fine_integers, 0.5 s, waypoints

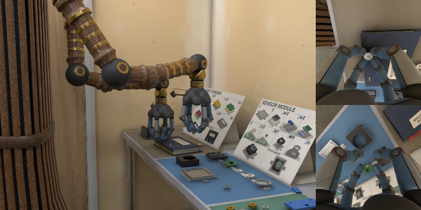R 644 -49 159, -1 1 -100, 92 39 0, 40, tips 0 -30 179, 30 0 179, 0 29 178, -30 0 179. L 501 209 50, 0 0 -100, 41 91 0, 21, tips 0 21 179, 21 -1 178, -2 -20 178, -20 2 179. Base. Camera 419 -1686 525, 3 99 -16, 100 -3 0
64427,-4885,15911,-17220,-26121,-104,3953,0,-2999,17914,3012,-9,17874,1,2914,17844,-2967,-2,17912,50080,20908,5048,6582,30683,15,2116,0,2082,17853,2070,-95,17833,-166,-1994,17850,-2021,168,17854,0,0,0

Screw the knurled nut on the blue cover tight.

64441,-4872,15911,-17222,-26125,-88,4003,0,-2991,17916,3055,-9,17905,0,2951,17859,-2927,-2,17914,50107,20953,4920,6603,30687,11,2880,0,2472,17806,2283,-95,17736,-166,-2334,17797,-2378,120,17798,-6,-4,0
